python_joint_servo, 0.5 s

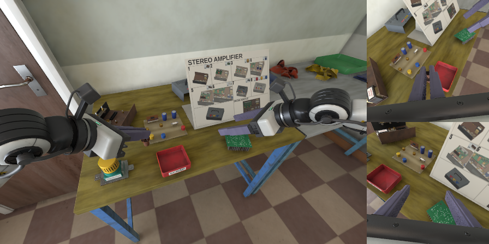R joints 86 85 -93 127 -104 39 13, 486 -254 955, 60 41 -69, 57 -82 0, 90. L joints 46 38 -42 133 -129 80 25, 462 44 996, 53 -53 -66, -71 -71 0, 9. Torso joints 343. Base. Head -11 43. Camera 151 -16 1317, 72 -14 -68, -19 -98 0
right.servo_j([1.504, 1.477, -1.624, 2.220, -1.816, 0.682, 0.230])
right.gripper.move(0.090)
left.servo_j([0.809, 0.658, -0.727, 2.317, -2.245, 1.404, 0.437])
left.gripper.move(0.009)
torso.move(0.343)
base.move(0.000, 0.000, 0.000)
head.move(-0.193, 0.752)

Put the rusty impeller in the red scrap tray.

left.servo_j([0.809, 0.591, -0.791, 2.296, -2.221, 1.363, 0.354])
left.gripper.move(0.000)
